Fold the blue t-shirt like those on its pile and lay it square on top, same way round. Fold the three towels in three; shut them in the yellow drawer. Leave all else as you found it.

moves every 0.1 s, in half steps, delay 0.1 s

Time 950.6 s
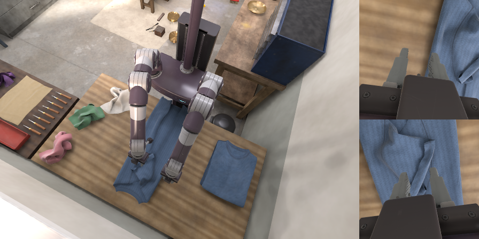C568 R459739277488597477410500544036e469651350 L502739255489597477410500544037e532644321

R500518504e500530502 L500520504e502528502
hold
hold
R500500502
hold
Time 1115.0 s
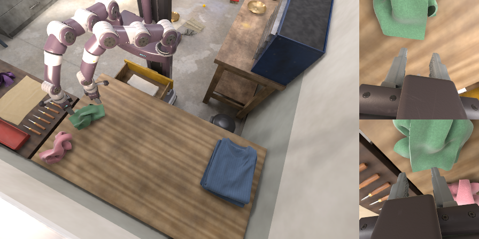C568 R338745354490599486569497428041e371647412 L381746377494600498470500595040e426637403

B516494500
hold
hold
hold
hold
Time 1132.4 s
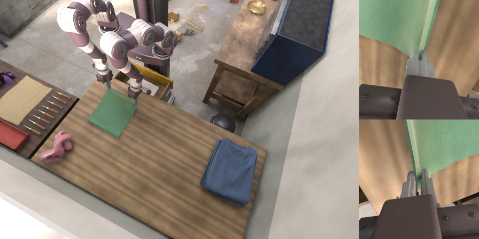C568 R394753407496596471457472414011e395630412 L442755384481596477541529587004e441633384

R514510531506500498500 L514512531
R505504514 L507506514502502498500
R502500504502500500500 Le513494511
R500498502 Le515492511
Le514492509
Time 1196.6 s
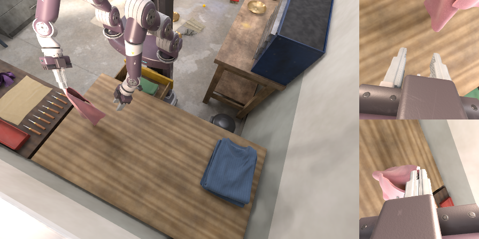C568 R381661348505569428444442441003e401588447 L428708351448582476457500590042e473599391

hold
hold
hold
hold
hold
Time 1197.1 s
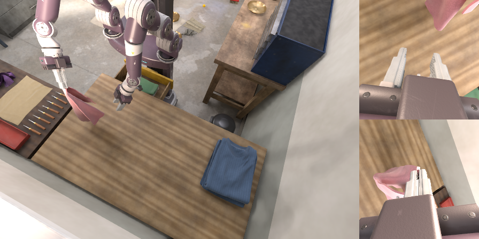C568 R381661348505569428444442441003e401588447 L428708351448582476457500590042e473599391

hold
hold
hold
hold
hold
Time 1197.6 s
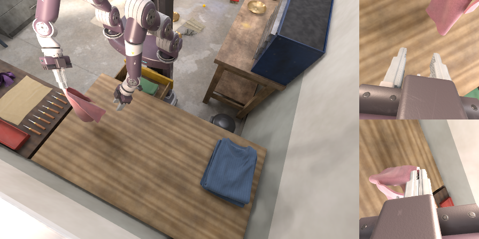C568 R381661348505569428444442441003e401588447 L428708351448582476457500590042e473599391

hold
hold
hold
hold
hold
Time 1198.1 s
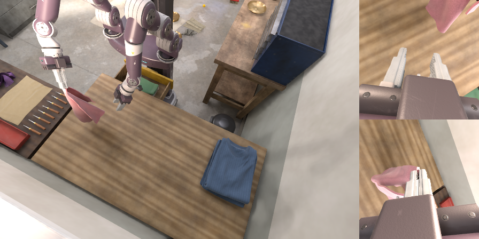C568 R381661348505569428444442441003e401588447 L428708351448582476457500590042e473599391

hold
hold
hold
hold
hold
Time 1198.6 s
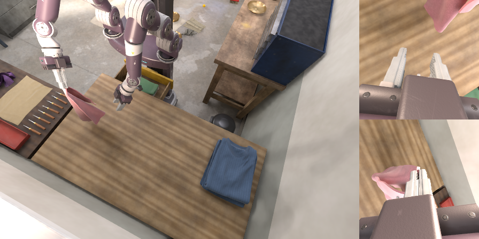C568 R381661348505569428444442441003e401588447 L428708351448582476457500590042e473599391

hold
hold
hold
hold
hold
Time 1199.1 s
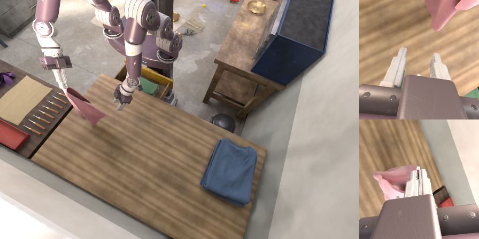C568 R381661348505569428444442441003e401588447 L428708351448582476457500590042e473599391

hold
hold
hold
hold
hold
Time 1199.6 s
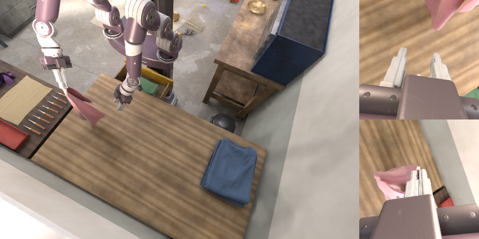C568 R381661348505569428444442441003e401588447 L428708351448582476457500590042e473599391

hold
hold
hold
hold
hold
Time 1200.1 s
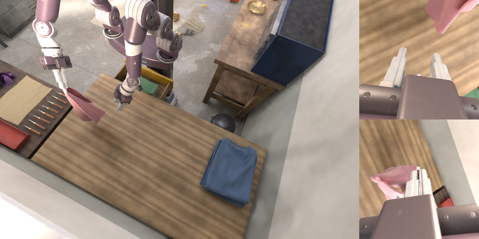C568 R381661348505569428444442441003e401588447 L428708351448582476457500590042e473599391

hold
hold
hold
hold
hold
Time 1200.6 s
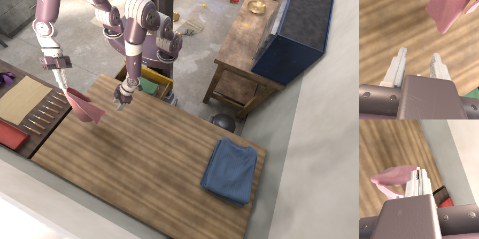C568 R381661348505569428444442441003e401588447 L428708351448582476457500590042e473599391

hold
hold
R502500502 L500500500502506504500
R502502502 L498502500504512506500
R502506500 L496504498507520510500
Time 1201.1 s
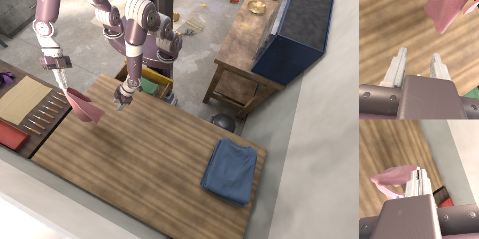C568 R381661349505569428444442441003e401589446 L427709351445581479461497592042e474600389

R500508502 L494508498509526515500
R500510502 L494510500509526517500
R502510502 L492510500509526519500
R502510504 L490510501509526521500
R502510504 L488510501507526522500
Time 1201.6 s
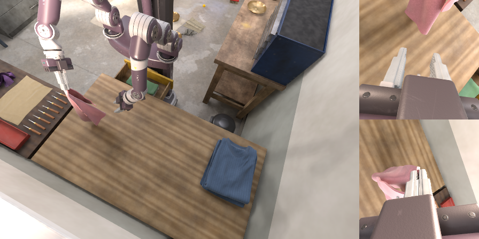C568 R381664348505569428444442440003e400589445 L425712350430572502487485598042e476608377

R500510502 L486512499507524522500
R500510502 L486512499507524522500
R500510502 L486512501503524524500
R502512502 L484514501499522524500
R502512504 L482514501497522524500
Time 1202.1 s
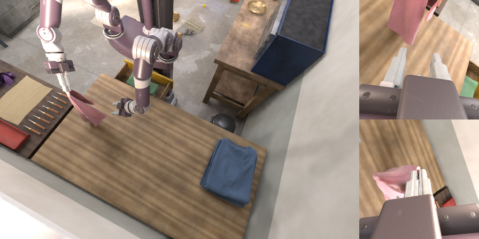C568 R381668348505569428444442440003e400590443 L421715349419555522514481597042e477622366

R500512504 L480514503495520526500
R500514502 L478516503493520526500
R500516502 L474518502493520526500
R500516502 L470520502494518528500
R500514504 L472518504494516528500
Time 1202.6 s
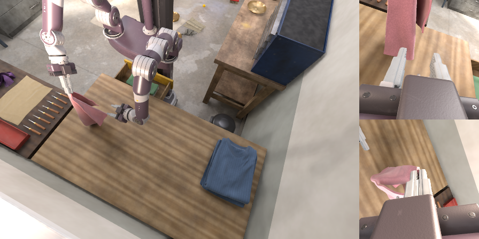C568 R381672348505570428444442440003e399591441 L413721349414536536536493593042e474639359

R502510504 L478514505495512522500
R502508504 L484510503497508516500
L490504503
L498500502500500502500
L500498502
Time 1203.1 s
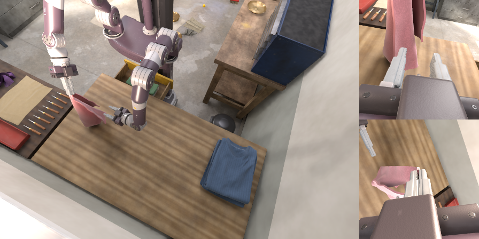C568 R381675348505570428444442440003e398591440 L410723350413526542543500590042e471648357

hold
hold
hold
hold
L502498502
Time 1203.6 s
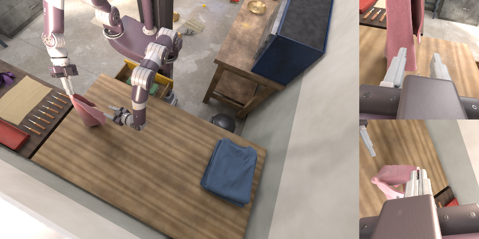C568 R381675348505570428444442440003e398591440 L409723350413526542543500590042e471648357

hold
hold
hold
hold
hold
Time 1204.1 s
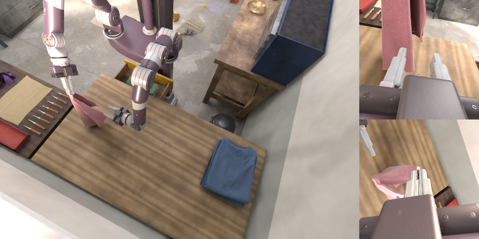C568 R381675348505570428444442440003e398591440 L410723350413526542543500590042e471648357

hold
hold
hold
hold
hold
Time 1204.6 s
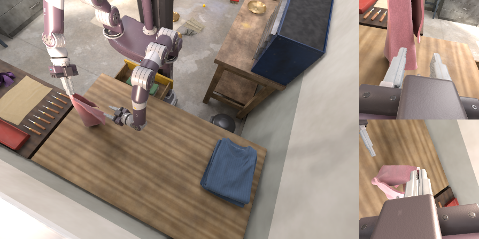C568 R381675348505570428444442440003e398591440 L410723350413526542543500590042e471648357

hold
hold
hold
hold
hold
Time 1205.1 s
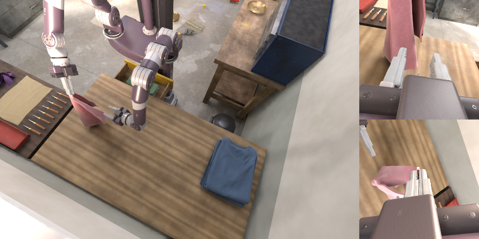C568 R381675348505570428444442440003e398591440 L410723350413526542543500590042e471648357

hold
hold
hold
hold
hold
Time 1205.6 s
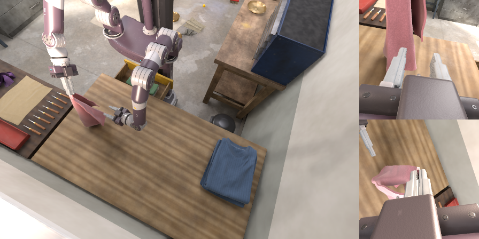C568 R381675348505570428444442440003e398591440 L410723350413526542543500590042e471648357

hold
hold
hold
hold
hold
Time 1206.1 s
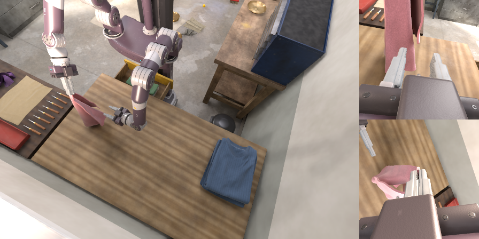C568 R381675348505570428444442440003e398591440 L410723350413526542543500590042e471648357

hold
L492498506500500502492
L481498511
L471500518500500502492
L465500522
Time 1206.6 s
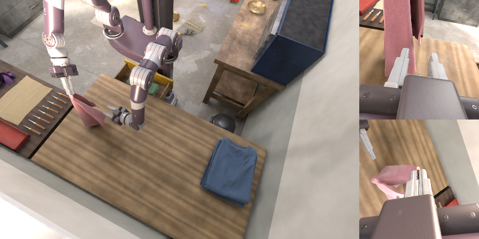C568 R381675348505570428444442440003e398591440 L406723352413525542543500590026e469648358

L461498522502500502500
L461498520
L471500518500500502500
L479498515500500502500
L490498507
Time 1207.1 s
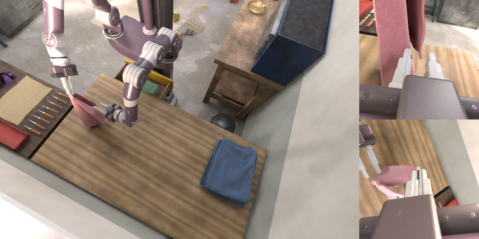C568 R381675348505570428444442440003e398591440 L396724356412523542543500590026e462649360

hold
hold
hold
hold
hold
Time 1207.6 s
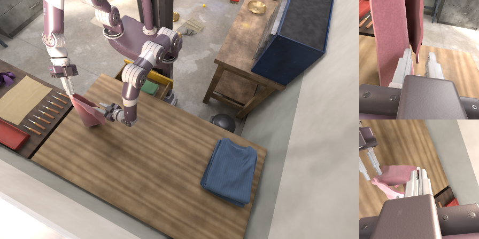C568 R381675348505570428444442440003e398591440 L396724356412523542543500590026e462649360

hold
hold
hold
hold
hold
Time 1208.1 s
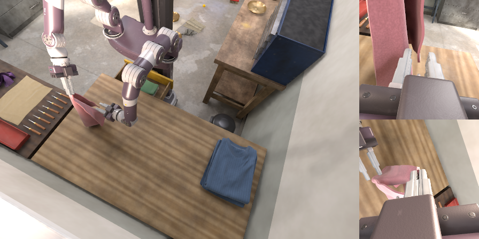C568 R381675348505570428444442440003e398591440 L396724356412523542543500590026e462649360

hold
L498498508
L493500512
L487502515
L483504517
L479504515
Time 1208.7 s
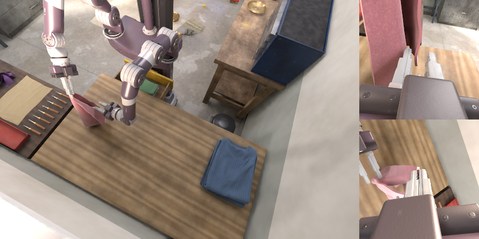C568 R381675348505570428444442440003e398591440 L393725359412523542543500590026e459650362

L479504513
L481502511
L487502509
hold
hold
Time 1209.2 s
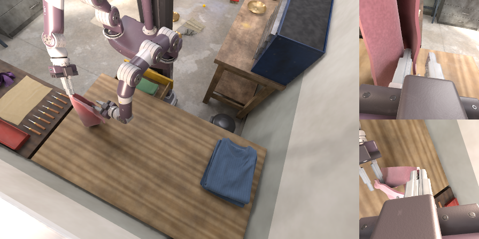C568 R381675348505570428444442440003e398591440 L389726361412523542543500590026e456651363

L500498502
hold
hold
L502498502500500502500
hold
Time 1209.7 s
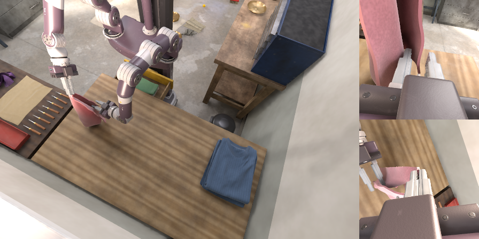C568 R381675348505570428444442440003e398591440 L389726361412523542543500590026e456651363

hold
L502498502500500500492
hold
L500498502500500500492
hold
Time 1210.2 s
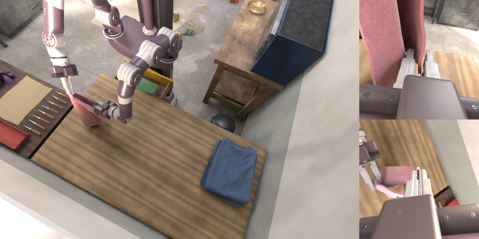C568 R381675348505570428444442440003e398591440 L389726361412522542543500590010e456651363

L502498502500500500496
hold
L502498502500500500497
hold
hold
